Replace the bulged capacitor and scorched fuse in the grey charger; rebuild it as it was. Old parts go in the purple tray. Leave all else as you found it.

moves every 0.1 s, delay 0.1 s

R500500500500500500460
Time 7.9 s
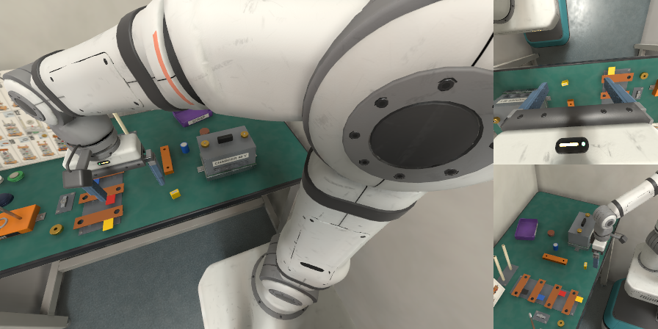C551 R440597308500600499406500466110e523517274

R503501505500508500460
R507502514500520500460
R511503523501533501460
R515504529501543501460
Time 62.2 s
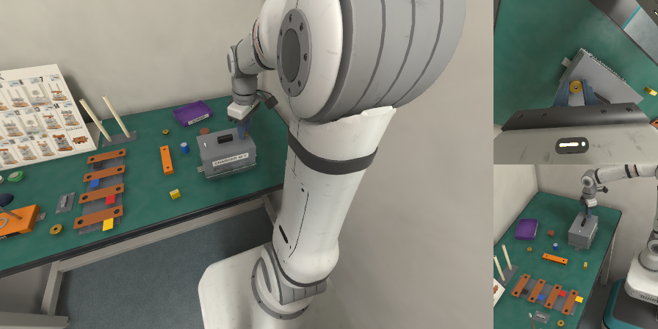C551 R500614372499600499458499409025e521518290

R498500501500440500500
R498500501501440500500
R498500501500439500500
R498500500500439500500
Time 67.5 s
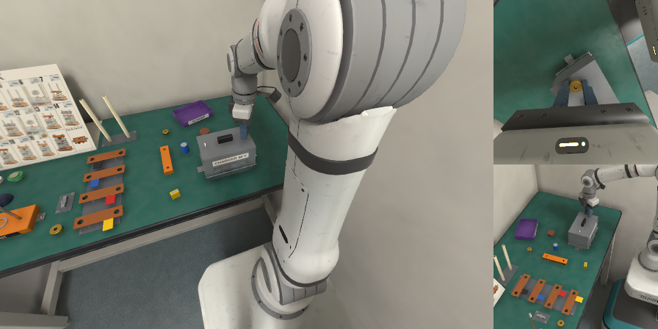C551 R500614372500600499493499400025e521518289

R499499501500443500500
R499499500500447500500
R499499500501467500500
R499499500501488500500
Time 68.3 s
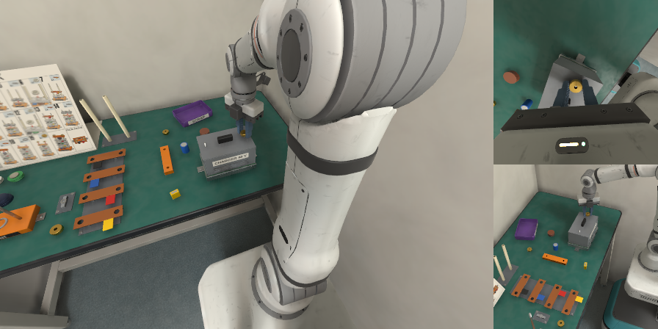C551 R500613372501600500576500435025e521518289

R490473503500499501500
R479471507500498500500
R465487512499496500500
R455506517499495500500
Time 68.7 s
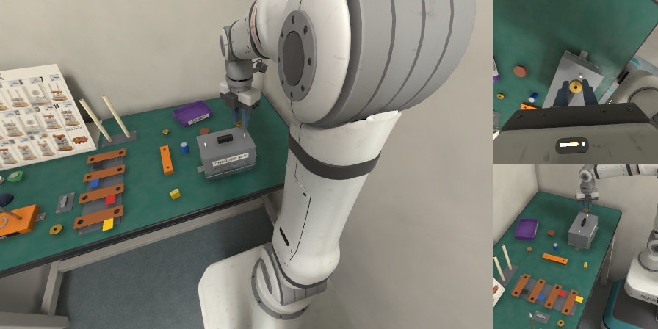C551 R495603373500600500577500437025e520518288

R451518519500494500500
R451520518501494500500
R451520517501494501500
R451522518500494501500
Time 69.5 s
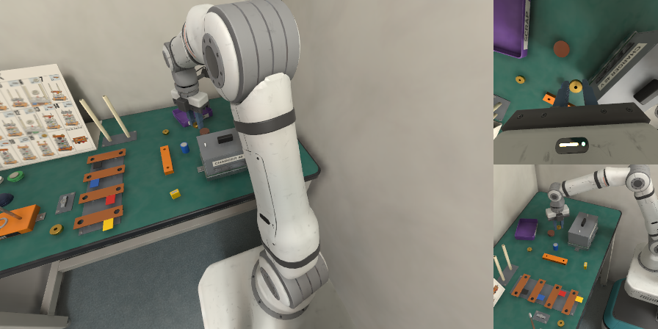C551 R455618388500600499587499451025e500529314

R455529516501495500500
R457529515501495501500
R470530511500496501500
R484531507
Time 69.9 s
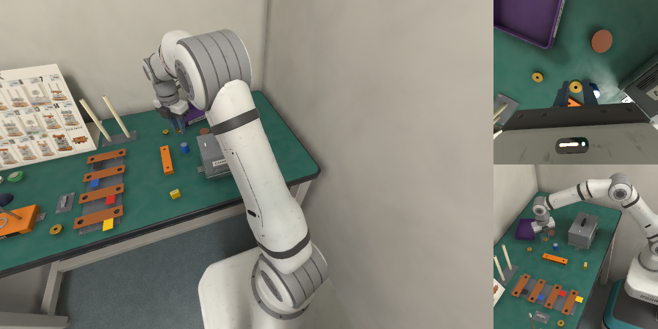C551 R436630395501600500591499459025e487540325

R494524503
R498516500
R500508499
hold
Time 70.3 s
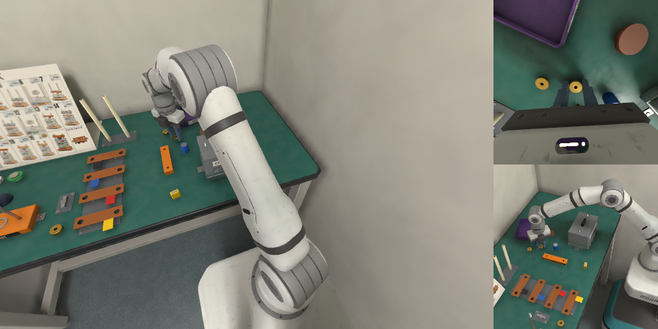C551 R431641397500600499592500460025e483545329

hold
R501502500500499500510
R501501500
R500499500
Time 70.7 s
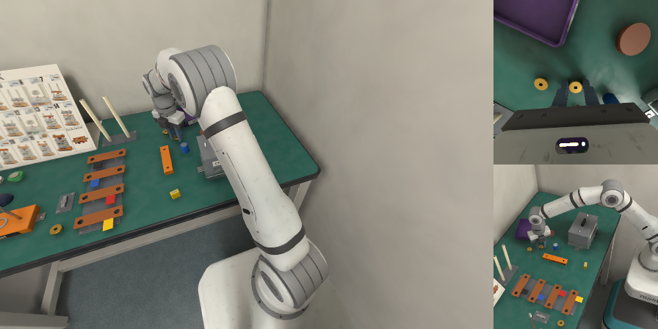C551 R431641397500600499592500461033e482545330

R500493500
R500483500
R502472499500501500493
R507461496500504500500
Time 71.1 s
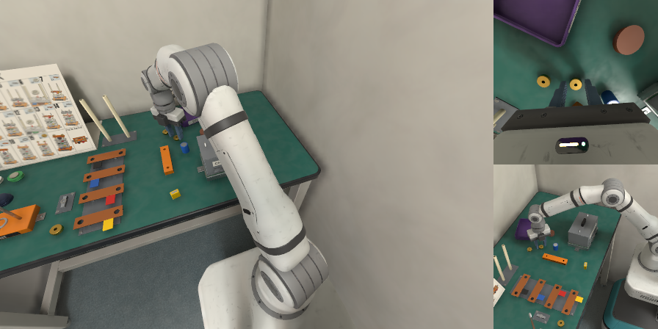C551 R431637397500600500592500461035e483545329

R515455491500507500500
R527461485500511500500
R536471479500516500500
R541478477500518500500
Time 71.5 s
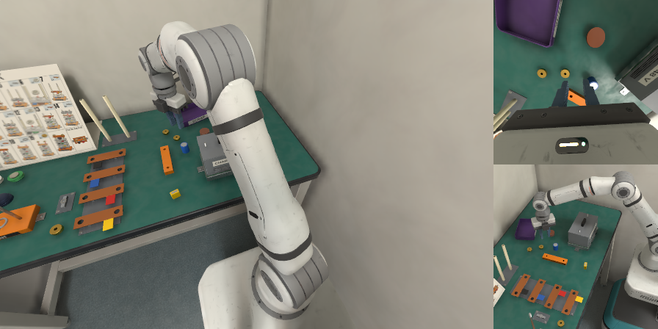C551 R440620392500600500586500449028e490536322

R541480476500519500500
R542482476499519499500
R541483475499518499500
R541485475500518500500
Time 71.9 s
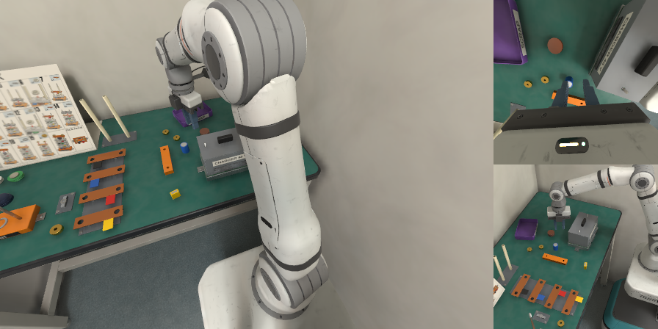C551 R457612382500600500569500427028e503526309

R542487476500519500500
R542491476499519500500
R540494477499518499500
R533498481500515499500
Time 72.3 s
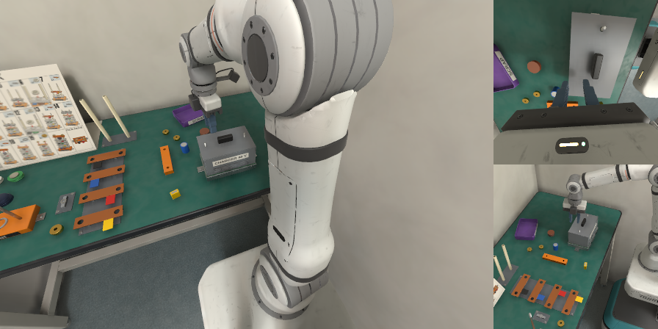C551 R475607371499600500546500411028e514520295

R524500486500510499500
R513501493500505500500
R504500497500502500500
hold
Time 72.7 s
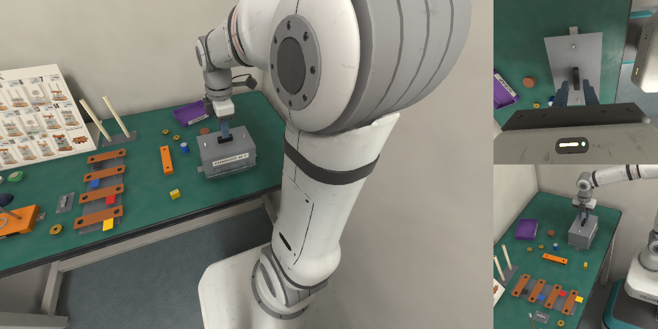C551 R484607366499600500534500406028e519518286

hold
R501507501
R501515500
R501519500
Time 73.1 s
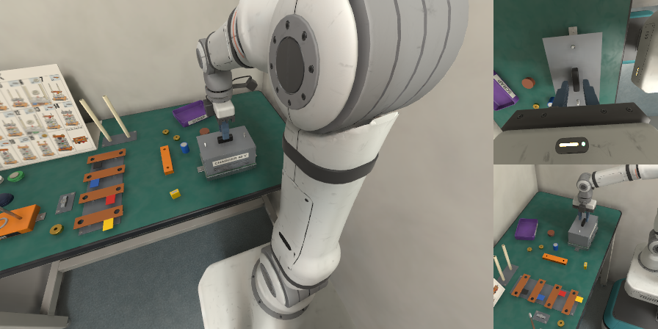C551 R484609366500600500533500406028e519518287

R500516500
R500509500
hold
hold
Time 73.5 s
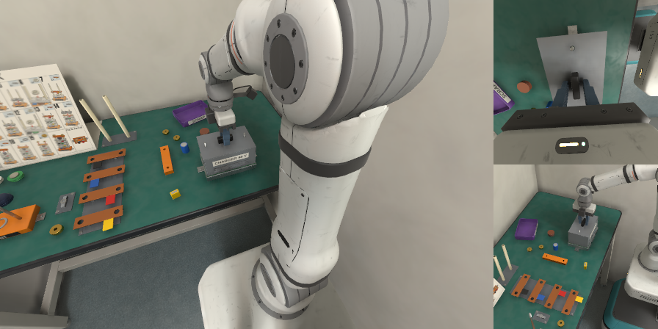C551 R484615366500600500534500406028e518518289

R500500500500500500472
hold
hold
hold
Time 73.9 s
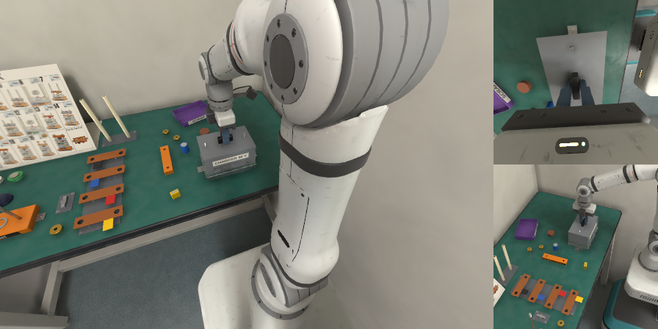C551 R484615366500600500534500406014e518518289

hold
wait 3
R500492500
R500481500
R500466500
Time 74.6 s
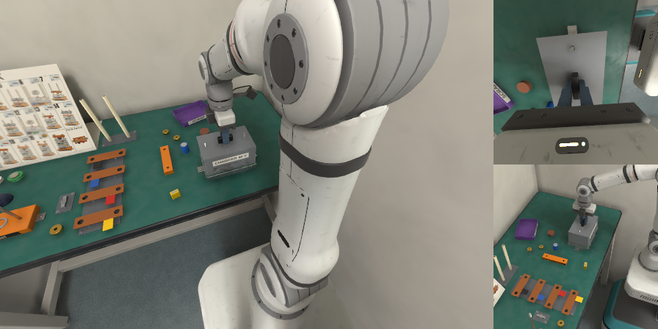C551 R484614366500600500534500406013e518518288

R500453500
R500447500
R501445501
R502447505500501500500
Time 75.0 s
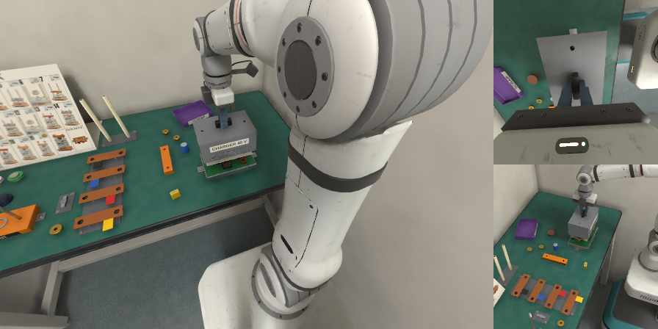C551 R484596366500600500534500406013e521517283

R503452513500502500500
R507471529500505500500
R510494544500507500500
R511513550500508500500
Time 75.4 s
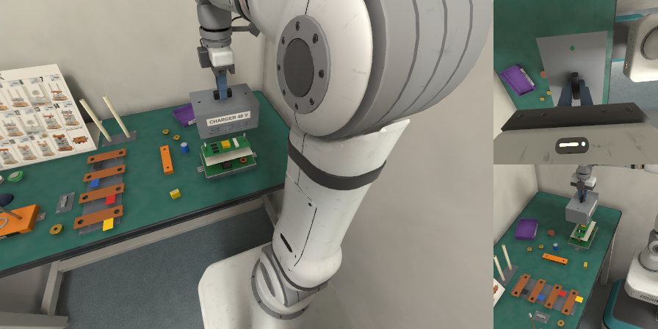C551 R486577372500600500530500405013e520518287

R511524547500508500500
R511531542500507500500
R510537540501506500500
R508540537501506499500
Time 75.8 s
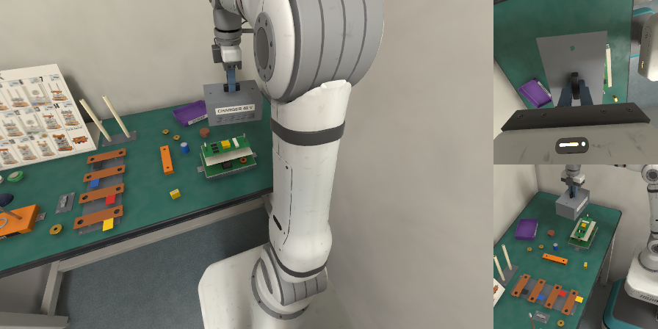C551 R490586392499600499519499402013e516522304

R507542534501506499500
R507544531500505500500
R507545526500504500500
R504542517501503500500
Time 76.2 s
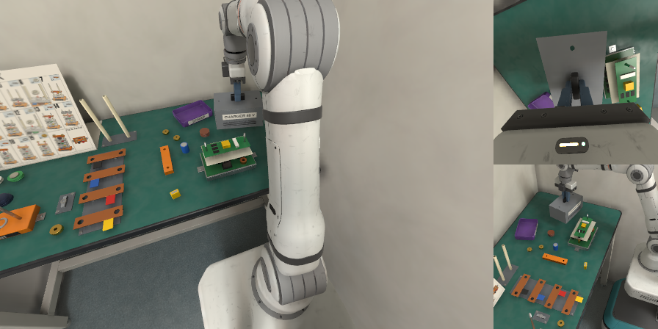C551 R494604407500600499511499401013e514528319

R502535507
R500525501
R500516500
R500508499
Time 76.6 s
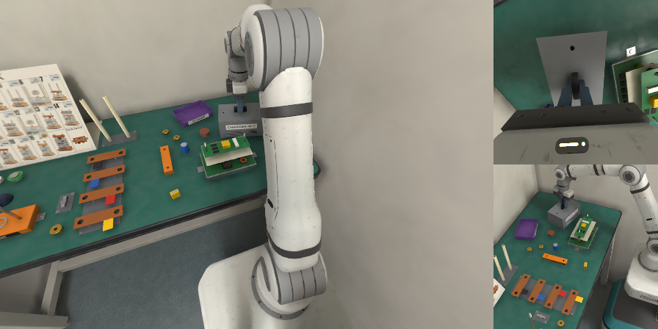C551 R495619412500600500508500400013e514532326

hold
hold
hold
R500501500500500500514
hold
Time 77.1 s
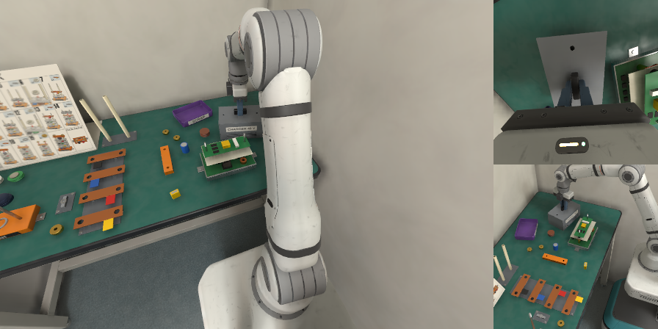C551 R495621412500600500508500400013e513532326

R500499500
R500495500
R500484500
R499475497500500500511
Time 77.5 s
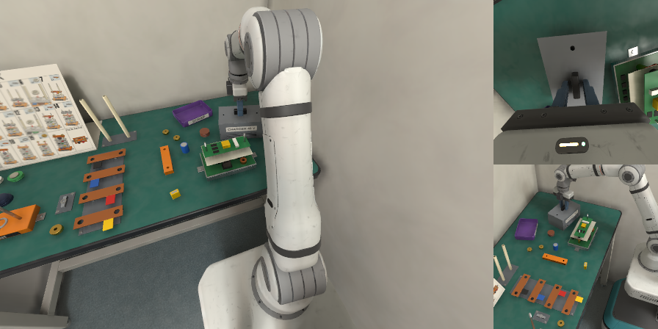C551 R495619412500600500508500400027e514532326

R496473485500498500500
R493477472500495500500
R491489459500493500500
R489501452500492500500
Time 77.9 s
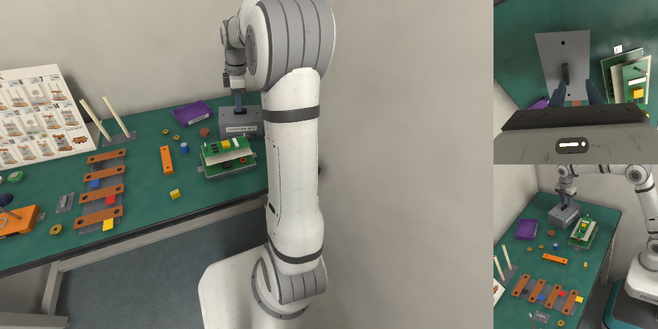C551 R493609404500600500513500401038e514528319

R488507449499492500500
R488507449499492500500
R488507450499492500500
R488507451500492500500
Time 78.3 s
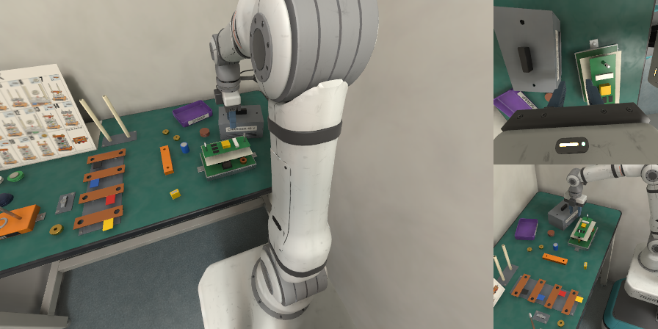C551 R488612382500600500525500403038e516521302

R490506460500493500500
R493504470499495500500
R497503484
R499501495
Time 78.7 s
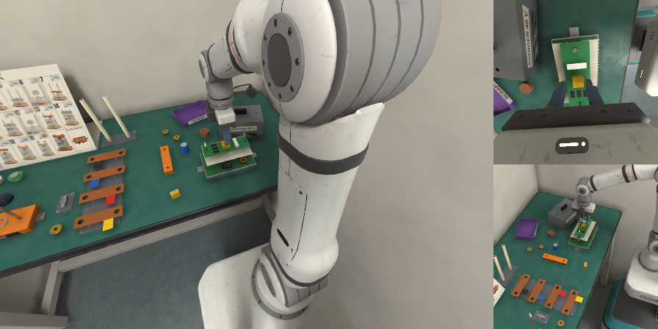C551 R484615366500600500533500406038e518518290

hold
hold
R500505500
R500511500
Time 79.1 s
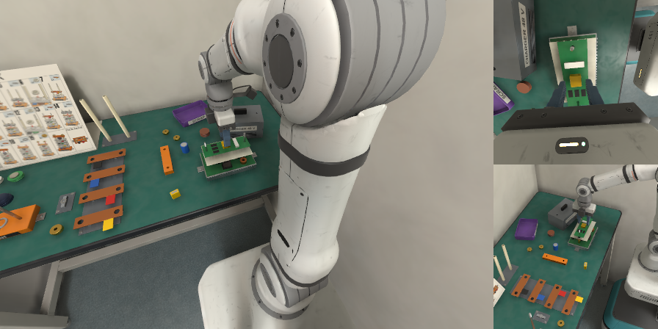C551 R484615366500600499533499406038e518518289

R500513500
R500511500
R500507500
hold
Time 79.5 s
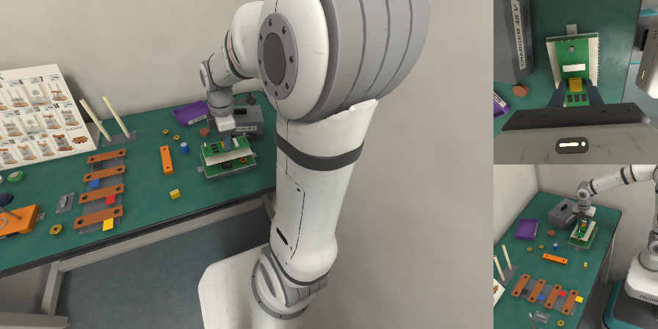C551 R484620366500600499533499406038e517519291

hold
R500499500501499500462
hold
R500500500500500500500
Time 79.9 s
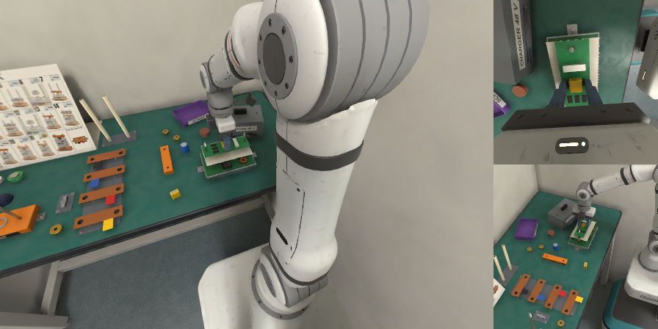C551 R484620366500600500534500406031e517519291

hold
hold
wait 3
R500493500
R500483500
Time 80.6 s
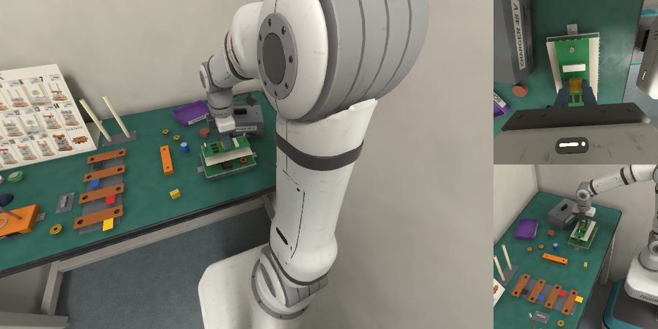C551 R484620366500600500534500406023e517519291

R501468500
R503458501500502500500
R514461502500515500500
R528472504500529500500
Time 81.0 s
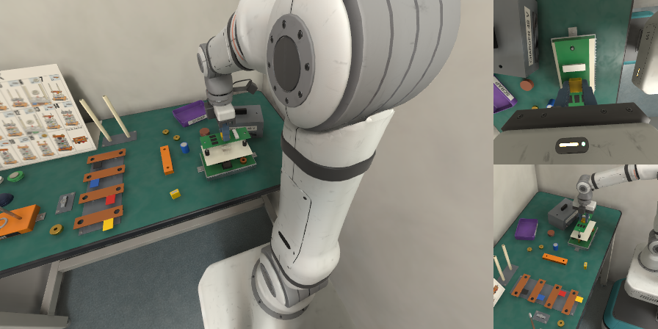C551 R484608366500600500533500405023e519518287

R539489506500539501500
R543503507500544500500
R545511508500547500500
R546514508500547500500
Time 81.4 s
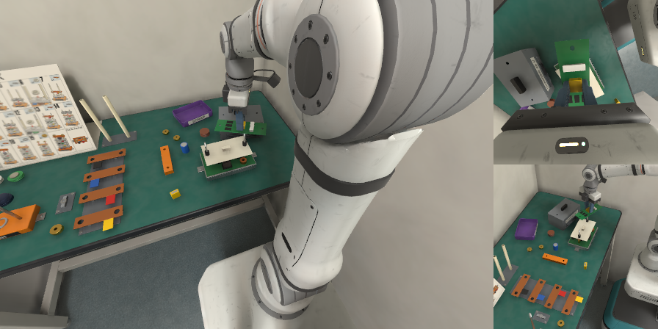C551 R499602369499600500480500402023e522517283

R546517508500547500500
R544522507500546499500
R537532506500539499500
R528542505500529499500
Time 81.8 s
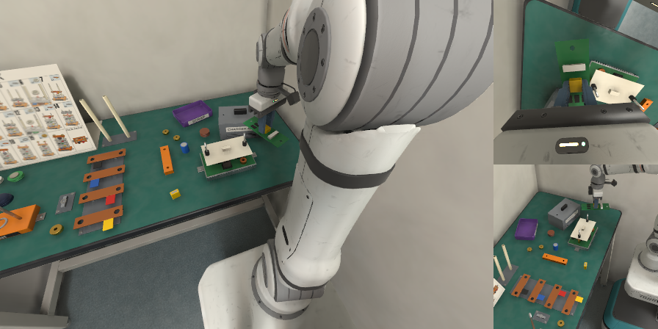C551 R518609372499600500421499438023e524518285

R518549503500518500500
R510550501500510500500
R504543500
R501535500
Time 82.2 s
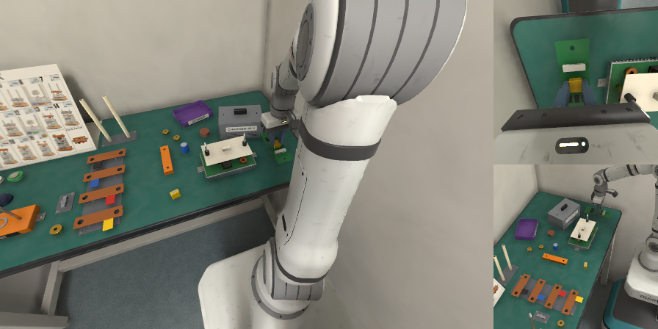C551 R527629373499600500406499465023e525519296

R500525500501500500500
R499516500
R499507500500500500500
hold
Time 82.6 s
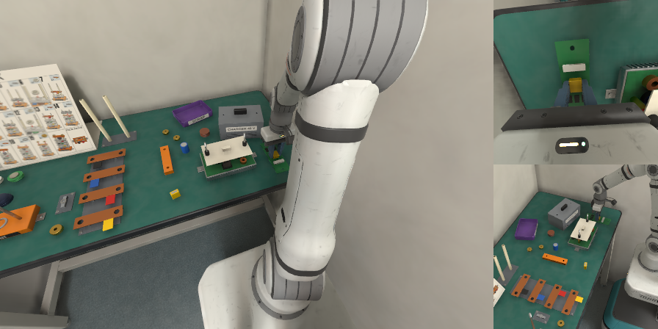C551 R527641373500600500406500466023e526521303

R500502500
hold
R500502500500500500514
hold
R500501500
R500498500
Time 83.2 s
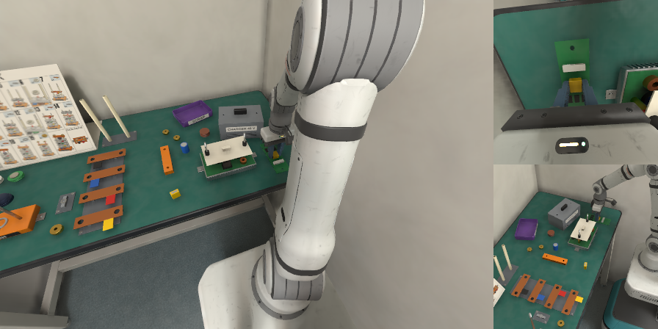C551 R527641373500600500406500466029e526521304

R500493499
R500483500
R499471500500499500491
R493458498500495500500
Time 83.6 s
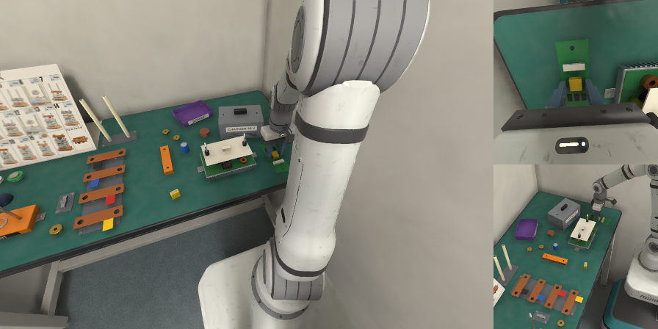C551 R527638373500600500406500466037e526521301

R485452496500489500500
R473455494500480500500
R462463492500471500500
R454469491500465500500
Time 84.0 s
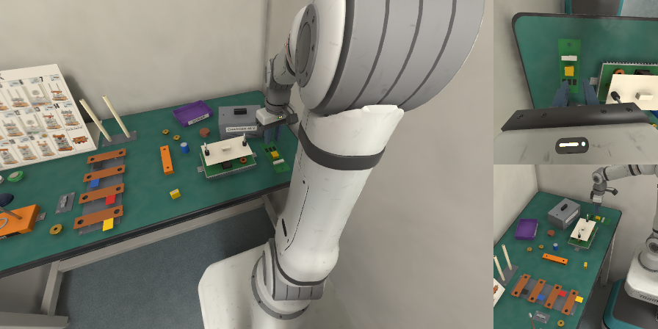C551 R521619372500600500413500451028e524518290

R451472490499463500500
R450476489499462500500
R449479489500461500500
R448481489500461501500
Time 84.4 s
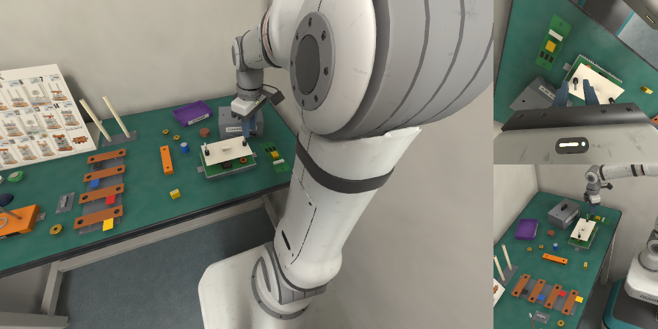C551 R501607368501600500450500413028e522517283

R447484489499460501500
R447491489499459500500
R449500489500462500500
R464522493500473501500
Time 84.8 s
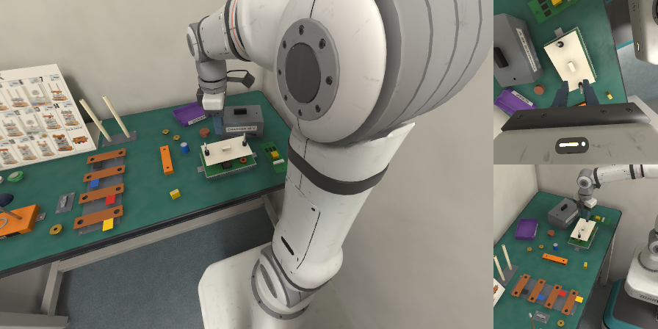C551 R479600363501600500508500400028e520518283

R481542497500486501500
R494545500
R499535500500499500500
R500519500
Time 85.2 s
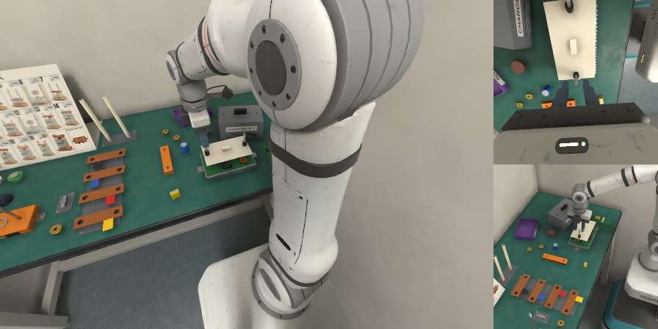C551 R469614361500600500533500406028e515519289

hold
hold
hold
R501506500
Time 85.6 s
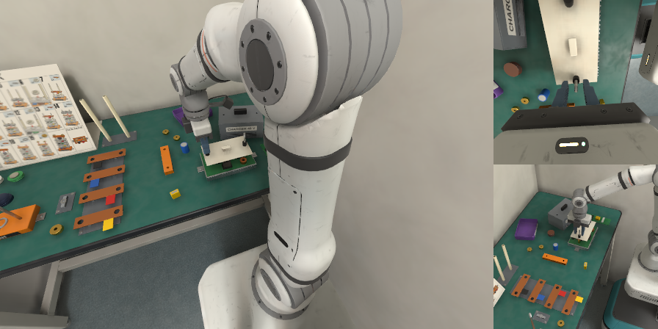C551 R468619361500600500534500406028e514519291

R502512500500500501500
R501515500
R500512500
R500507499
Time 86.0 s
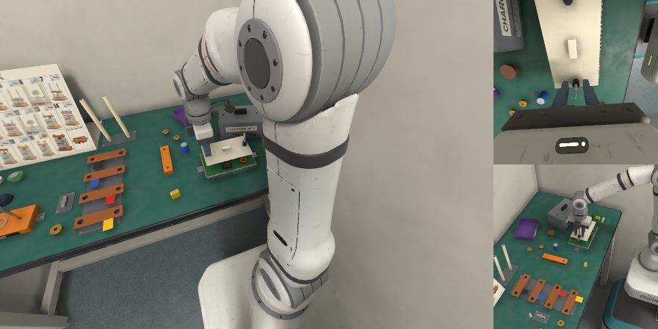C551 R469623361500600500533500406028e513519292

hold
hold
R500500500500500500472
hold
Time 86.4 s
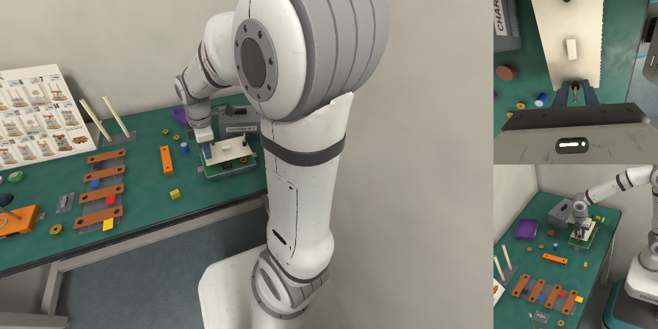C551 R469625360500600500533500406028e512520293

hold
hold
hold
hold
R500492500
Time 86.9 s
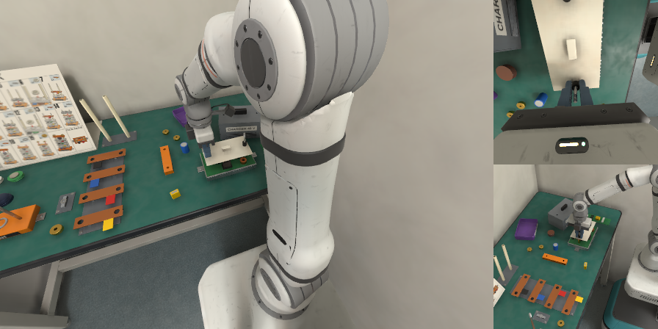C551 R469625360500600500533500406014e512520293

R500483500
R500469500
R500457500
R500450498
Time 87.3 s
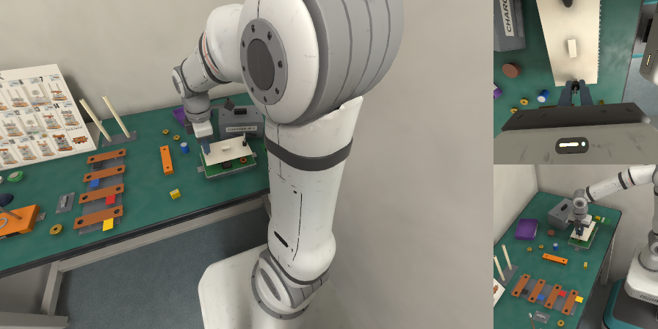C551 R469617361500600500533500406014e514519290

R499453494
R497478481
R494506467
R493526462
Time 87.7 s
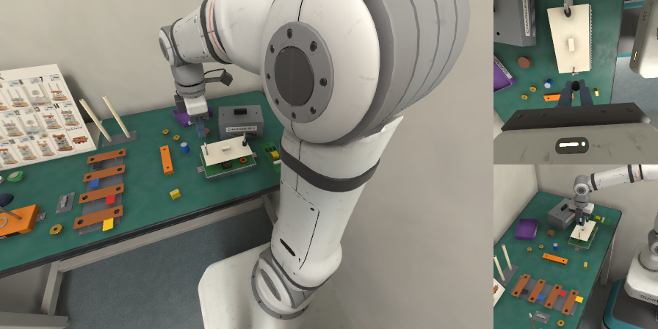C551 R468601357500600500533500406014e519518283

R494536465
R494541468
R494543471
R496546477
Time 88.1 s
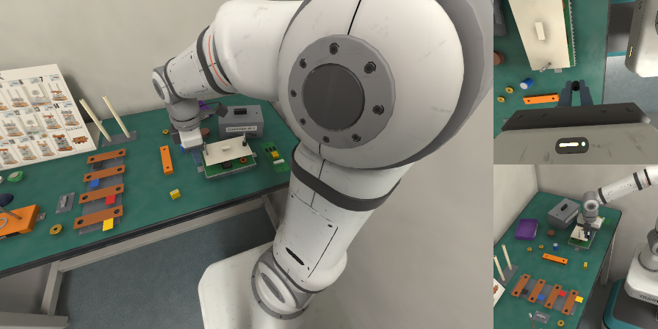C551 R466615342500600500533500406014e521517278

R497548485
R498543492
R499534497
R501524499
